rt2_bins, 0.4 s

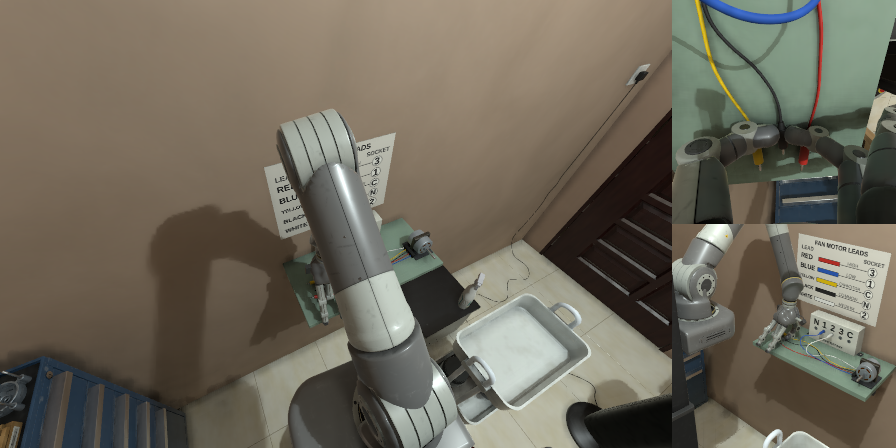R 481 -3 2, -2 7 -100, -100 6 2, 5, tips 0 -17 156, 30 119 162, 0 11 159, -30 122 159. Base. Camera 14 129 857, 64 -24 -73, -35 -94 0

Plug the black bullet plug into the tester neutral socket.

0 128 128 128 128 128 128 255 128 131 126 128 121 134 128 123 125 128 121 133 128 128 128
